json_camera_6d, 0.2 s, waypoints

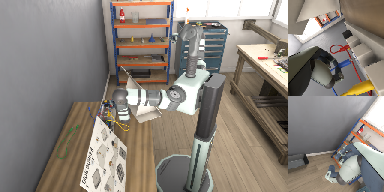R 262 -507 1965, -40 78 48, -56 -62 55, 11, tips 15 23 91, 15 56 92, 5 37 62, -9 33 55. L -263 69 1518, -92 14 36, -16 70 -69, 0, tips 13 -30 90, 16 -43 91, 6 -38 53, -9 -36 47. Base. Camera 1839, -1 -84 -55
{"right": {"position": [0.262, -0.507, 1.965], "rotation": [-0.726, 0.042, -0.687, -0.556, -0.623, 0.550], "gripper": 0.011, "thumb": [0.015, 0.023, 0.091], "index": [0.015, 0.056, 0.092], "middle": [0.005, 0.037, 0.062], "ring": [-0.009, 0.033, 0.055]}, "left": {"position": [-0.263, 0.069, 1.518], "rotation": [0.351, 0.699, 0.624, -0.163, 0.701, -0.694], "gripper": 0.000, "thumb": [0.013, -0.030, 0.090], "index": [0.016, -0.043, 0.091], "middle": [0.006, -0.038, 0.053], "ring": [-0.009, -0.036, 0.047]}, "base": [0.000, 0.000, 0.000]}

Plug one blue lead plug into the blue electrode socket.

{"right": {"position": [0.262, -0.507, 1.965], "rotation": [-0.726, 0.043, -0.687, -0.556, -0.623, 0.550], "gripper": 0.011, "thumb": [0.015, 0.023, 0.090], "index": [0.015, 0.056, 0.092], "middle": [0.005, 0.037, 0.062], "ring": [-0.009, 0.033, 0.055]}, "left": {"position": [-0.263, 0.073, 1.521], "rotation": [0.353, 0.695, 0.626, -0.163, 0.704, -0.691], "gripper": 0.000, "thumb": [0.016, -0.043, 0.083], "index": [0.019, -0.031, 0.083], "middle": [0.006, -0.038, 0.053], "ring": [-0.009, -0.035, 0.048]}, "base": [0.000, 0.000, 0.000]}
